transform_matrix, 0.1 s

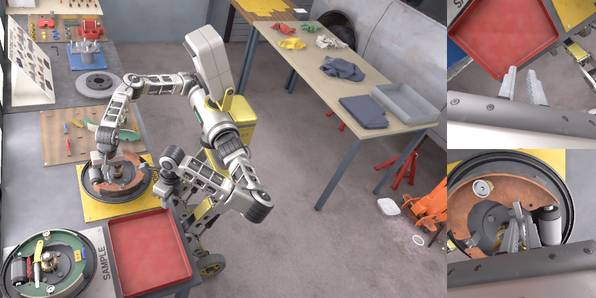R 479 76 107, 0 0 -100, 100 2 0, 12. L 329 342 234, 0 0 -100, -76 -65 0, 19. Base. Camera 572 998 1165, -38 -62 -68, -91 36 18
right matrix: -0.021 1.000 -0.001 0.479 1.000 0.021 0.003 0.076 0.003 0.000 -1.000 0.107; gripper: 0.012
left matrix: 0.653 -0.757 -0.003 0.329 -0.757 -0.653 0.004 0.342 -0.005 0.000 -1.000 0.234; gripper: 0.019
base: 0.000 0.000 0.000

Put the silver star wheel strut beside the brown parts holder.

right matrix: -0.020 1.000 -0.001 0.483 1.000 0.020 0.002 0.062 0.002 -0.001 -1.000 0.133; gripper: 0.000
